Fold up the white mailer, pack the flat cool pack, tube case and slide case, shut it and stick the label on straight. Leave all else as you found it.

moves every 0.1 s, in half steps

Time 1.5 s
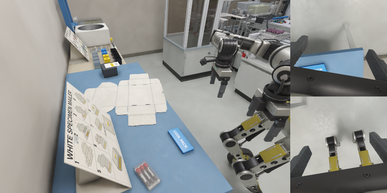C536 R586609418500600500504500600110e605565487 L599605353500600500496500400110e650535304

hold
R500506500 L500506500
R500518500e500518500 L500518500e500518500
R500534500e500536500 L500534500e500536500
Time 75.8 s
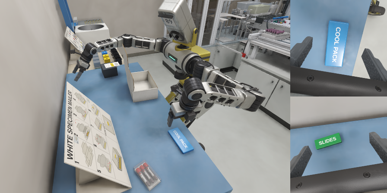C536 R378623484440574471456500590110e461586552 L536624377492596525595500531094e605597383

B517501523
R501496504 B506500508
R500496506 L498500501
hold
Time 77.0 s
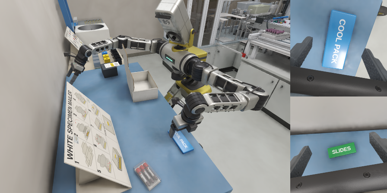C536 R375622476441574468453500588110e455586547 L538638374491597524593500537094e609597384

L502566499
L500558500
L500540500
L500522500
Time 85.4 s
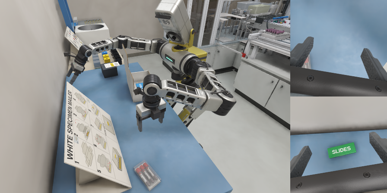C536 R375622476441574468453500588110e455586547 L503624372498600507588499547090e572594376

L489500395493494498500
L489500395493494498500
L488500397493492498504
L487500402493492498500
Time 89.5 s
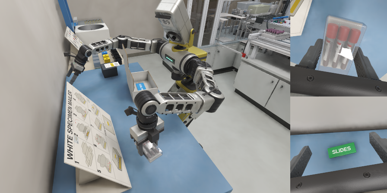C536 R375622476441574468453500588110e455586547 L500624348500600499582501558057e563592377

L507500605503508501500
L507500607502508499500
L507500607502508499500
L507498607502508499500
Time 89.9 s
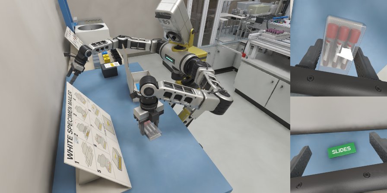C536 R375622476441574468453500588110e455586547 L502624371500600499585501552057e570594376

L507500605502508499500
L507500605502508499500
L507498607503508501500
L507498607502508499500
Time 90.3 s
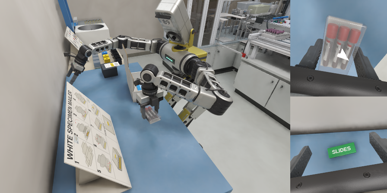C536 R375622476441574468453500588110e455586547 L504624394500600499588501547057e569594376

L506500607502508499500e469490503
L506500607502508499500e460484507
L507500607502508499500
L505498606502510499500
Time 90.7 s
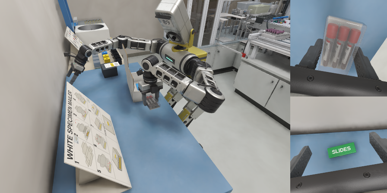C536 R375622476441574468453500588110e455586547 L505624418500600499591500542057e560591377

L499498606503510501500e433474522
L491500604503508501500e431464527
L484502603502508499500e420470536
L478504603500508500500e408478549
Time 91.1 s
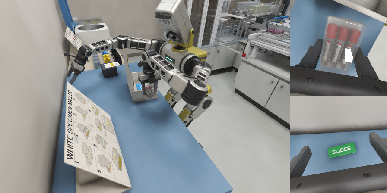C536 R375622476441574468453500588110e455586547 L503625441500600500594500535057e544585383

L474504603501508502500e410480557
L473502601503508501500
L473502601502508499500
L473504601500508500500
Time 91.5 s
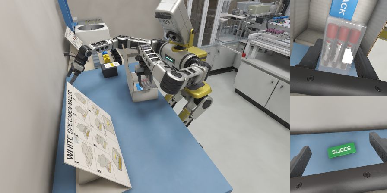C536 R375622476441574468453500588110e455586547 L497625463501600500596500529057e524581398

L473504601501508502500
L473502601501508502500
L480522575501506502500
L491556532
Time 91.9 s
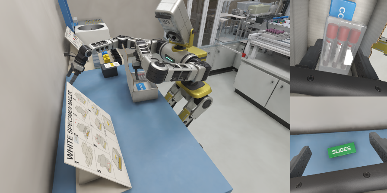C536 R375622476441574468453500588110e455586547 L492628484500600499597500524057e511580415

L497576503
L499580498502500499500
L499560498
L501530497500500500517
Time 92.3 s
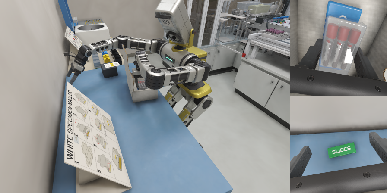C536 R375622476441574468453500588110e455586547 L491644484500600500597500524057e509589415

L502512499
hold
hold
hold
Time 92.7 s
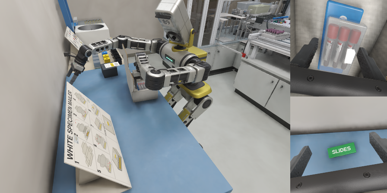C536 R375622476441574468453500588110e455586547 L492645484500600500597500524074e509590414

L500476500
L500440500
L499420498
L499416498500500500496
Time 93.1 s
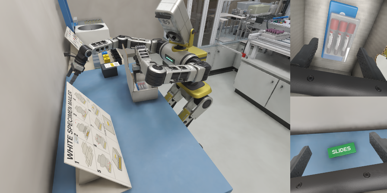C536 R375622476441574468453500588110e455586547 L492632484500600500597500524074e510584415

L506438472504500500500
L518470431509500501497
L525492404511500502500
L527498399514500503496e588524397
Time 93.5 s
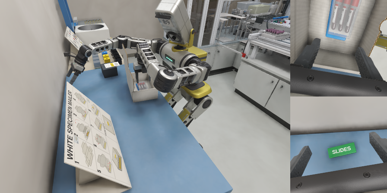C536 R375622476441574468452500588110e455586547 L496625469498600508597500524063e520583401

L527496399514500503500
L526496397512500504496
L526496397511500502500
L527496399513500501497
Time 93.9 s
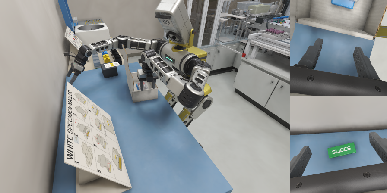C536 R375622476441574468453500588110e455586547 L502624446495598518597500524056e544590383

L527496399513500501500
L525496400512500504496
L525496400512500504500
L524496398511500502497
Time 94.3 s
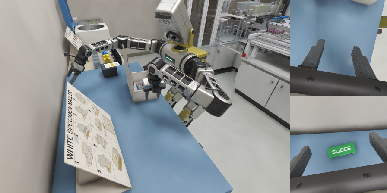C536 R375622476441574468453500588110e455586547 L508623423493596529597500524049e569596376

L524496398513502501500
L524496398514502503496
L524496398512500504500
L523498399511500502500
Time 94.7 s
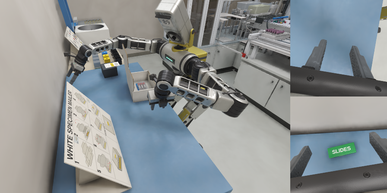C536 R375622476441574468453500588110e455586547 L513622400490592539597500524045e585598376

L516500425509500501500
L507500469
hold
hold
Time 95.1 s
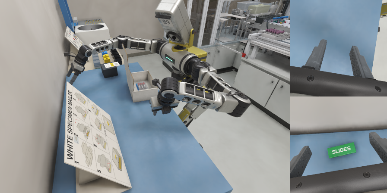C536 R375622476441574468453500588110e455586547 L515622394490590542597500524045e588598377

hold
L498500501
hold
L498500501
L498500501
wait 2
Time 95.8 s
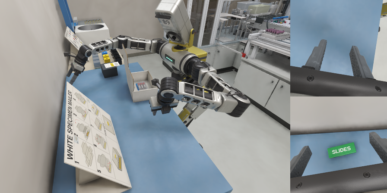C536 R375622476441574468453500588110e455586547 L515622394490591541597500524045e587598377

R501536497 L463474499500492500500e464490497
R500572496 L426448499500482500500e429482494
R499584498 L412440500500480500500
R501574497 L416440501500480500500
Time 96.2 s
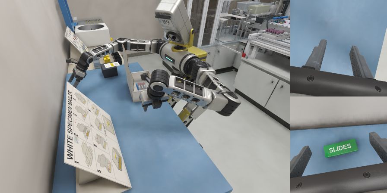C536 R375635475441574468453500588110e454591547 L502613393486590540594499533045e574595376

R501564497 L416438501498480501500
R501560497 L423444500498482501500
R500542500 L453466501
R500522500 L485490500501496502500
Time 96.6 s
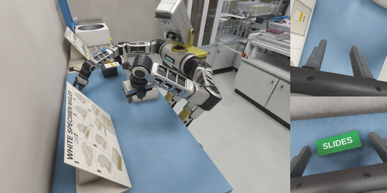C536 R375647475441574468453500588110e454597546 L486602394482591538590499544045e558589378

hold
hold
hold
R500500500500500500460
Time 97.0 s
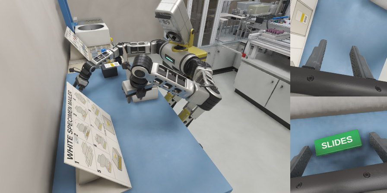C536 R375648475441574468453500588110e454598546 L486602393481590538589500545045e558589378

R500500500500500500460
R500500500500500500460
R500500500500500500460
R500496500500500500490
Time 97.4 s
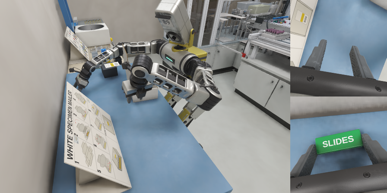C536 R375648475441574468453500588084e454598546 L486602393481590538589500545045e559589378

R500476500500500500490
R500452500500500500490e501472502
R501430502e501462502
R500418500e502464499
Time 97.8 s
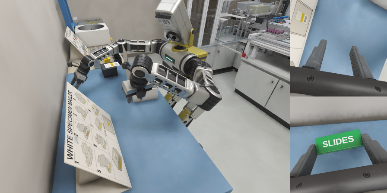C536 R375636475441574468453500588084e454593547 L486602393481590538589500545045e559589378

R500414500e506460498
R504420505
R527450537
R553484569
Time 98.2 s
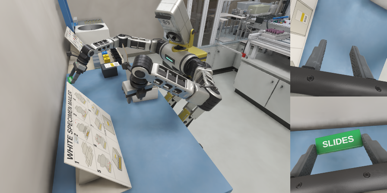C536 R379622480441574468453500588084e455585552 L486602393481590538589500545045e558589378

R565500584
R568502585
R567502583e533494605
R567502583
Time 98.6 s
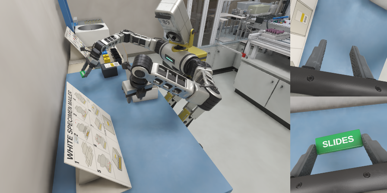C536 R394622499440574468453500588084e460584577 L486602393481590538589500545045e558589378

R567504583
R568504585
R568500585
R567500583
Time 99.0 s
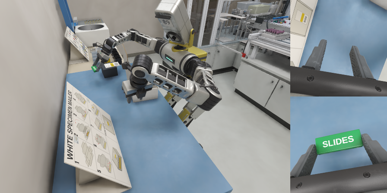C536 R409622518441574468453500588084e471587598 L486602393481590538589500545045e559589378

R565502584
R565502584
R567502583501502497500
R562502577
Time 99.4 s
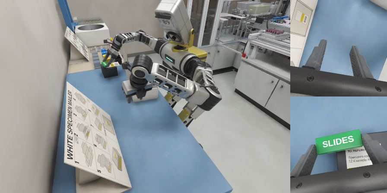C536 R423622536441574469453500588084e488595614 L486602393481590538589500545045e559589378

R538502547
R513500516500500500500
hold
hold
hold
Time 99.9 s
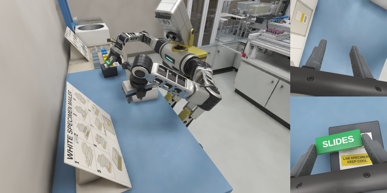C536 R426622540441574469453500588084e495598618 L486602393481590538589500545045e559589378

hold
hold
L502500499
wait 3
B496500497
B485500487
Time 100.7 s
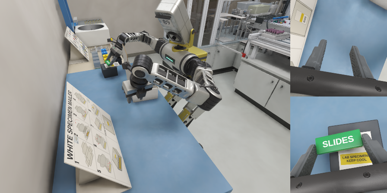C536 R428622542441574469454500589084e496598618 L487602394481590538590500544045e559589378

B470501475
R503498503 B457501464
R503498503 L501498502 B448502457
B445502455
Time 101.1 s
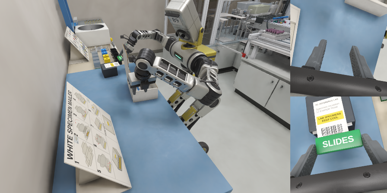C536 R452622565437574476465500594084e524598631 L493602411486590540594500533045e562589386

B448502457
B456502463
B468501472
B483501485
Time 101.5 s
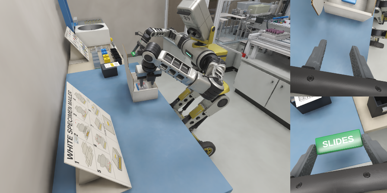C536 R475622582435574483474500597084e557598642 L500602426490590541597500524045e567589394

R497502497 L499502498
hold
hold
hold
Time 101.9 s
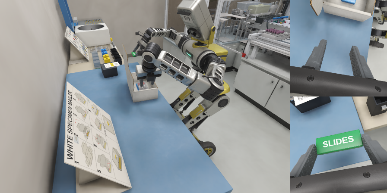C536 R475622582435574483474500597084e559598642 L500602425490590541597500524045e567589394

hold
hold
R507500458
R514502415
R514502400
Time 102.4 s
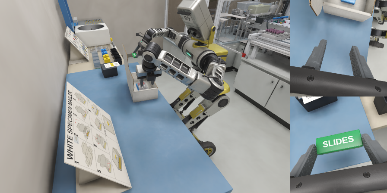C536 R476622573435574483475500597084e552595640 L500602425490590541597500524045e567589394

R516502404
R516504404
R515504402e415462441
R515502402500502500500e415458430
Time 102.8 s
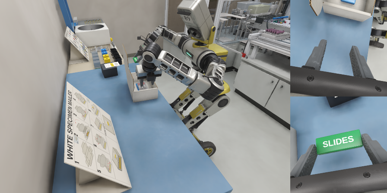C536 R480623551435574483475500597084e534588630 L500602425490590541597500524045e567589394

R516500404e420460422
R516502404
R516502404
R516502404
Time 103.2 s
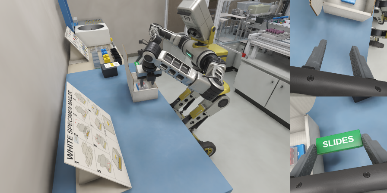C536 R483624529435574484476500597084e517580610 L500602425490590541597500524045e567590394

R516502404e451478397
R516504404e461480395
R516502404498500501500e471484393
R516502404
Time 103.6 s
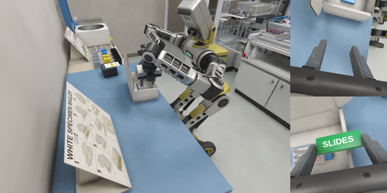C536 R487624507435574484476500597084e508576586 L500602425490590541597500524045e567589394

R516502404500500500500
R514502404
R514506411
R511524446e501510442
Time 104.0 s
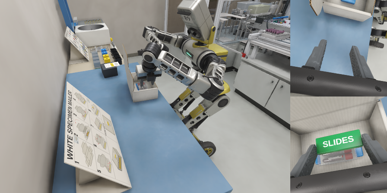C536 R491625486435574485477499597084e506576564 L500602425490590541597500524045e567589394

R502544484e498514479
R498552501
R501552502
R500536500
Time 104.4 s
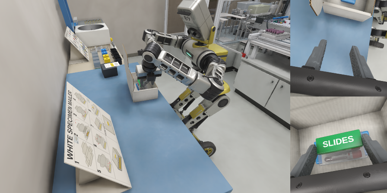C536 R491636484435574484476500597084e505581560 L500602425490590541597500524045e567589394

R500518500500502500517
R500506500
hold
hold
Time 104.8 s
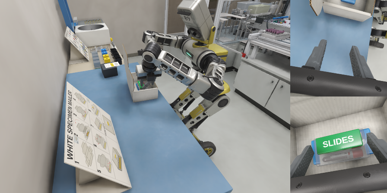C536 R491638484435574485477500597101e505582560 L500602425490590541597500524045e567589394

R500496500
R500474500
R500450500
R501440502
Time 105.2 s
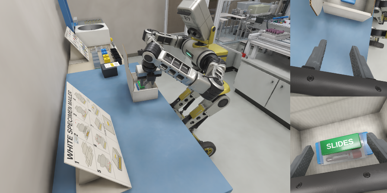C536 R491631484435574485477500597101e505580560 L500602425490590541597500524045e567589394

R500442504500496500495
R491458516498484501500e503478546
R485474534496470501495
R482480541496464501500
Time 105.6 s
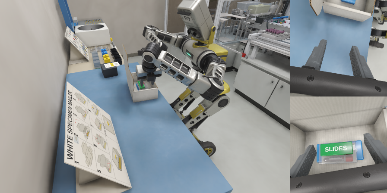C536 R489622489438573473462501592091e506576571 L500602425490590542597500524045e567589394

R482480541496464501495
R484480541497464503500
R484480541495464504495
R484482541496464501500
